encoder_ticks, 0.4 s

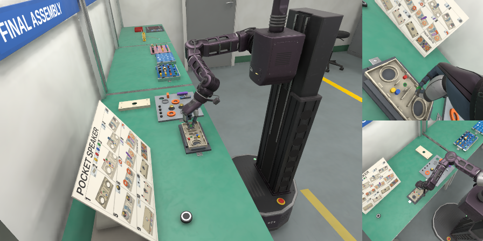R joints 87 4 -105 103 46 -79 98, 455 128 57, 0 -1 -100, 98 19 0, 1, tips 13 30 104, 13 49 105, 6 37 59, -8 34 52, -17 33 47. Torso joints 624. Base. Camera 590 924 624, -10 -82 -56, -99 15 -5
3042,2091,851,3222,2571,1153,3165,1,13,30,104,13,49,105,6,37,59,-8,34,52,-17,33,47,624,0,0,2048

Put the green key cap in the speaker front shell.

3005,2016,849,3124,2561,1129,3209,0,13,35,103,13,46,104,6,37,59,-8,34,53,-17,33,47,624,0,0,2048
